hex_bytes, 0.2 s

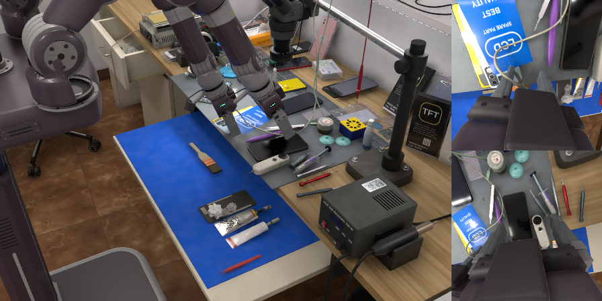R 126 741 1113, 40 90 16, 36 0 -93, 94. L 0 826 1228, 35 94 -1, 23 -9 -97, 50. Camera 854, -2 60 80, 100 3 0

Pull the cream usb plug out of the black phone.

7F785274880080080000180180A7EB80080080077A
